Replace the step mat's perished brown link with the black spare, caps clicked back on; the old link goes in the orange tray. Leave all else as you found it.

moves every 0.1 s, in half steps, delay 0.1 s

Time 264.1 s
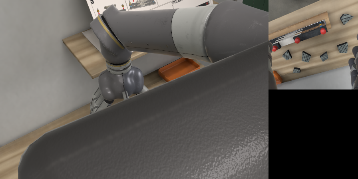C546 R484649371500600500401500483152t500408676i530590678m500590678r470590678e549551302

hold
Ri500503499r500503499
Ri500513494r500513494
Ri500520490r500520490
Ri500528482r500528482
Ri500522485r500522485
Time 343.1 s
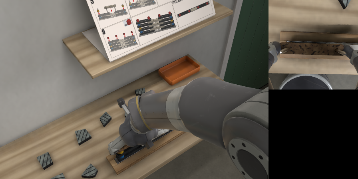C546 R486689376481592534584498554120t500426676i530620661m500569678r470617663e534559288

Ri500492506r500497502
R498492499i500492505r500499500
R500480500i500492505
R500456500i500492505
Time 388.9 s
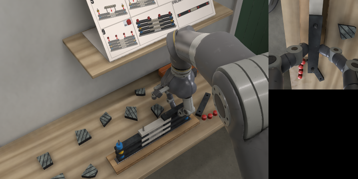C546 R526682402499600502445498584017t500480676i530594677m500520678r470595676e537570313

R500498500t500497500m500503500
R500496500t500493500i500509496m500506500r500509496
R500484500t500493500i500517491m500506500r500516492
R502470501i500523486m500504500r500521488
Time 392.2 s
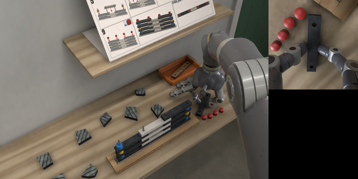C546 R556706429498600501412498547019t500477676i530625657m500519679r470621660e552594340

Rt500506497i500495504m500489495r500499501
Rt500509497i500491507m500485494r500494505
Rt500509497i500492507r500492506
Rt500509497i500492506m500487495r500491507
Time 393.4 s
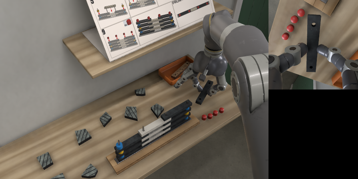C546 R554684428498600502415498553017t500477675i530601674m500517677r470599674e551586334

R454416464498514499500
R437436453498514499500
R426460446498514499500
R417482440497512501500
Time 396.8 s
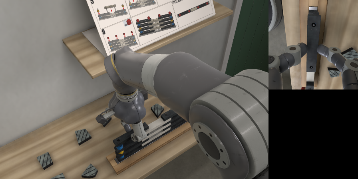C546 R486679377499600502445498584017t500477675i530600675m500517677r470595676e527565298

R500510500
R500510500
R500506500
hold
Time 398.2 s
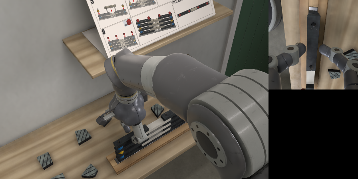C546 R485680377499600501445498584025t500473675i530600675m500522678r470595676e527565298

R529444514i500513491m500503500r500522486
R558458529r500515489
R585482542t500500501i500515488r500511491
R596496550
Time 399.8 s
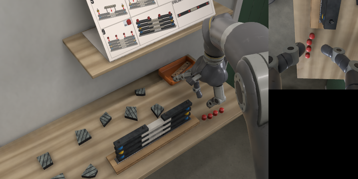C546 R552682411499600501445499584029t500473676i530625657m500525678r470624657e547573320

R509576504
R503554499
R498532499
R498514499
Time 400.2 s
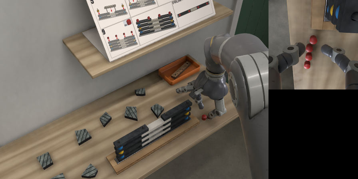C546 R555698412499600501445499584029t500473676i530625657m500525678r470624657e547579327

hold
hold
R500498500
hold
hold
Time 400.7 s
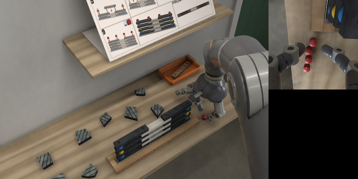C546 R555700412499600501445498584029t500473676i530625657m500525678r470624657e547580327

R499516502t500506500m500495500
R499530502
R499530502t500506500m500495500
R500518500t500506500m500495500e491508506
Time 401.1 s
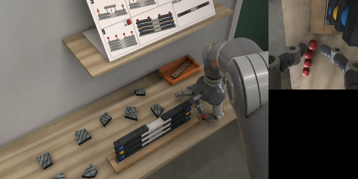C546 R554705412499600501445498584021t500477676i530625657m500522678r470624657e547581328

R500508500t500506500m500495500
Rt500506500m500495500
Rt500502499m500498499
R498504499t500505498i500497503m500492497r500497503
Rt500508496i500493506m500487494r500493506
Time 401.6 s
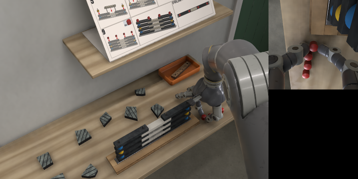C546 R555706412499600501445498584014t500481677i530625657m500519679r470624657e546582329

Rt500509496i500493506m500485494
Rt500510496i500492506r500492506
Ri500492506r500492506
Rt500509497i500492506r500492506
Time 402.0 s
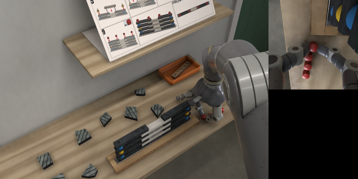C546 R555706412499600501445498584012t500482675i530618663m500517678r470617663e546582329

R499500502i500492505r500492505
R499484502i500492505r500492505
R498462499t500508498i500492505m500488496r500492505
R497434498t500505499i500492505m500492498r500492505
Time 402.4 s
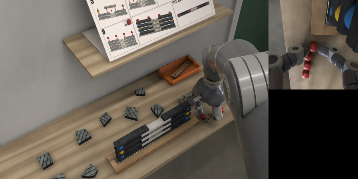C546 R554705412499600501445498584012t500482675i530607670m500517678r470607670e546582329

R493416496t500504499i500495503m500494498
R482406491i500499500m500492497r500497501
R472404484t500505498i500500499m500491497
R458408477t500506497i500499500m500489496r500498500
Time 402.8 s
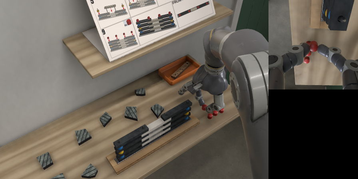C546 R552687411499600502445498584013t500482676i530601674m500518678r470600674e546575321

R442420471t500507497i500496502m500488496r500496502
R428436464t500508497i500495503m500486495
R418450457t500509496i500495502m500485494
R413466454r500498501
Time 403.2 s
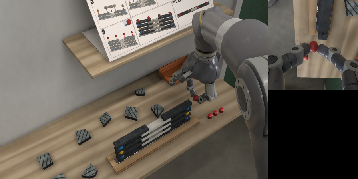C546 R540669405499600502445497584012t500482676i530598675m500517678r470597675e544567310

R408478451t500508497m500488495
R408490451t500508497m500486495
R408496451m500488495
R408500451m500486494
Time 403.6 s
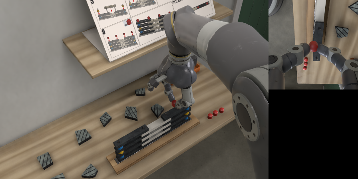C546 R520664394499600502445498584012t500482675i530595676m500517678r470595676e540563301

R406500449t500509497m500485494
R408504451e472498477
R407508452
R407514452
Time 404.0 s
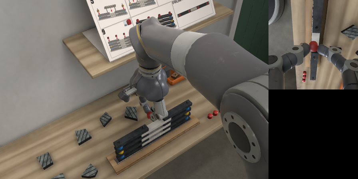C546 R499664383499600502445498584012t500482675i530595676m500517678r470595676e534561295

R411518453t500508497m500487495
R426528460t500509497m500486495
R443536469t500508497m500487495
R470534484t500509497m500486495
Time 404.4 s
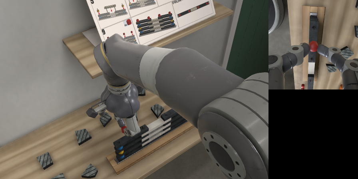C546 R480669372499600502445498584012t500482676i530595676m500517678r470595676e528563293

R488524492t500506498i500499500m500490496r500499500
R498512496t500505498m500491497
Rt500504499i500502499m500494498r500502499
R502500501i500505498r500505498
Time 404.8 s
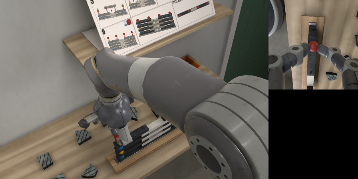C546 R476674370499600501445498584012t500482676i530594676m500517678r470594676e525564294

Ri500507498r500506497
Ri500506498r500505497
hold
Rt500508497i500502498m500488496r500504498
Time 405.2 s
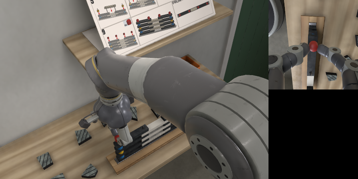C546 R476674370499600501445498584013t500481676i530601674m500518678r470599674e526564294

R504500501t500513495i500501499m500481492r500502500
R504504501t500514494i500498501m500479491r500498501
R502508501t500514494i500495502m500479491r500494503
R500510500i500494503
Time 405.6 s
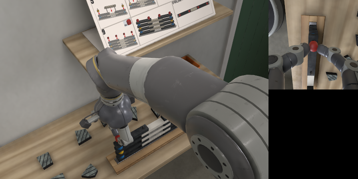C546 R476675370499600502445498584012t500482676i530602673m500517678r470602673e526564294

R500510500i500495502m500478491r500496502
R502510501
R502510501
R500510500
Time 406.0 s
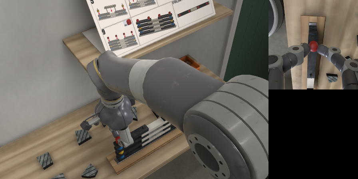C546 R476677370499600501445498584011t500482675i530596676m500517678r470596675e525565295

R501512498t500515494m500476489r500499501
R501516498t500518492m500472486
R500518500t500520491m500468484
R500518500t500523489m500464481r500499500
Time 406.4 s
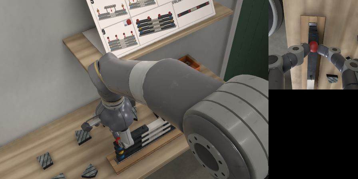C546 R476678370499600502445498584011t500483675i530595676m500517677r470596676e525565295

R499500502500500500500t500527486m500460477
R500500500t500529485i500499501m500458475
hold
hold
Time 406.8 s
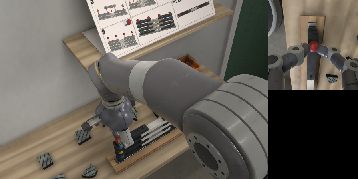C546 R477678371499600502445498584010t500483675i530595676m500516677r470594676e525565295

hold
R498500499
Rt500526487m500461478
Rt500512495m500481492
R498498499t500499500m500500501
Rt500498500m500501500
Rt500497500m500502500
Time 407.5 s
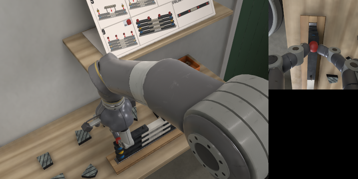C546 R477678370499600502445498584012t500482675i530594677m500517677r470595676e525565295

Rt500497499m500503499
R500498500t500493500i500511494m500507500r500511494
R500488500t500493500i500519490m500507500r500517491
R502474501i500523486m500505501r500517491
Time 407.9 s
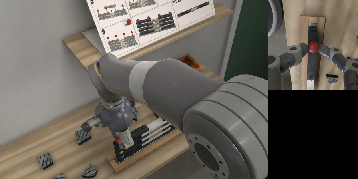C546 R476678370499600502445498584020t500478675i530596676m500521677r470596675e525565295

R524468511i500516489r500516490
R552472527r500514489
R575482538i500505495
R588490544i500504496r500507494
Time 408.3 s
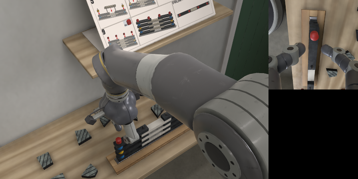C546 R482672373499600502445497584030t500473675i530616665m500526678r470618663e529563294

R593494548
R595496549i500505496
R595498549
R596500547
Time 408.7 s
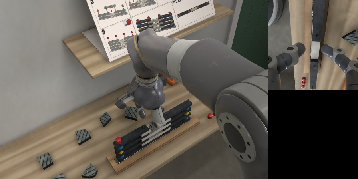C546 R502670384498600502445497583030t500472675i530615665m500526678r470625657e535562297

R595500549i500505496
R595500549i500505496
R593500548i500505496
R595500549i500504496
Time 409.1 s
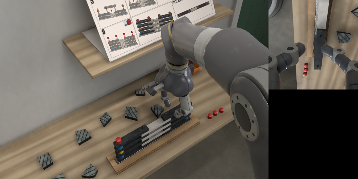C546 R523670394498600502445498583030t500472675i530620661m500526678r470625657e540564303

R595502549i500503497
R593508548
R588526544e514526543
R580548542e513532549
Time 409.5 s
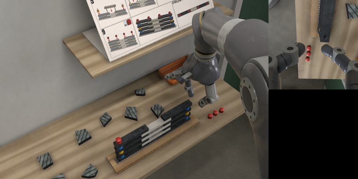C546 R544671405498600502445498584030t500472675i530624657m500526678r470625657e546567312

R563570532
R545588523
R525588512501500498500
R511580505
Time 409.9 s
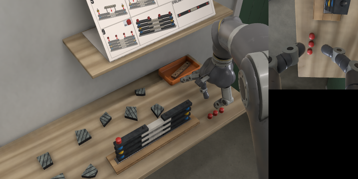C546 R559686413498600501445498584030t500472675i530624657m500526678r470625657e549575323

R504558501
R500538500
R498518499
R498506499
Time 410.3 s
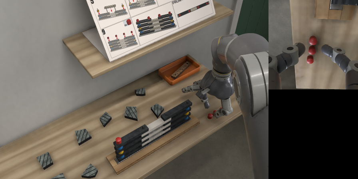C546 R561699414499600501445498584030t500472675i530624657m500526678r470625657e549580328

R500500500
hold
Rt500501501m500498500
R497512501t500504501m500495500
R496526499
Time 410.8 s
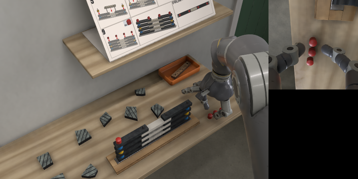C546 R561700414499600502445498584030t500472675i530624657m500526678r470625657e549581328

R498530499t500505500m500495500
R500520500t500506500m500495500
R501512498t500506500m500495500
Rt500506500m500495500
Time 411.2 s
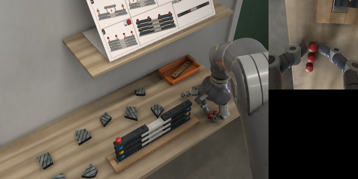C546 R560706414499600501445498584019t500477676i530624657m500520678r470625657e549583330

Rt500503500m500498500
Rt500503499i500499501m500495498r500499501
Rt500507497i500493506m500489495r500494505
Rt500510496m500485494r500493506
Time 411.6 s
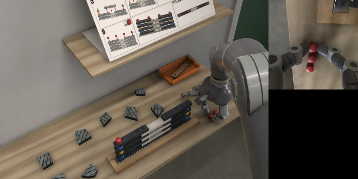C546 R560706413499600501445498584015t500480676i530624657m500517678r470624657e549583330

Ri500492506r500493506
R499504502t500510496i500492506r500492506
Ri500492506r500492506
Ri500492505m500486495r500492506
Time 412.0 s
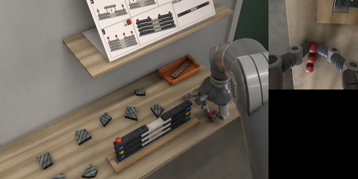C546 R560706413499600501445498584013t500481676i530614665m500517678r470615665e549583331

R500490500i500492505r500492505
R498474499i500492505r500493505
R498448499i500492505
R495426497i500492505r500496502
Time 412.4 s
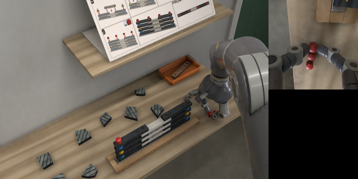C546 R560702413499600501445498584013t500481675i530605671m500517678r470607671e549582329

R487414494i500494503m500485494r500501499
R478410490
R462414484r500499501
R448422477i500498501r500496502
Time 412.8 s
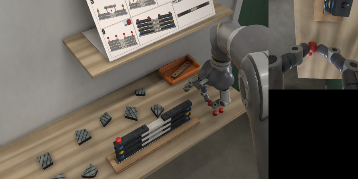C546 R556683412499600502445497584013t500481675i530597675m500517678r470606671e549574321

R436436469i500498501r500497501
R427450466r500501499
R421462464r500498501
R416474460i500499500r500495502
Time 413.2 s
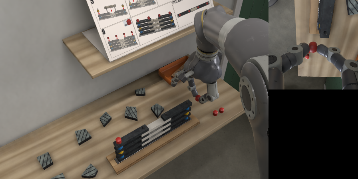C546 R541669405499600502445498584013t500481675i530596676m500517678r470604672e545567311

R411486460t500509497r500496502
R411492460i500499500r500497501e471490471
R412496458r500496501
R412500458
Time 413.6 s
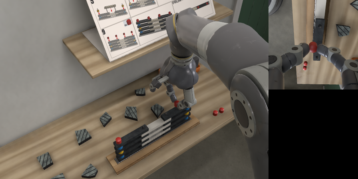C546 R522666396499600502445498584013t500481676i530594676m500517678r470598675e540564304

R414506459
R413510461
R424518463
R441528470
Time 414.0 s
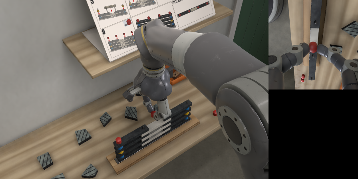C546 R502668386499600502445498584013t500481676i530594676m500517678r470595676e535563299

R463530483
R483526493
R497516498
R501506498
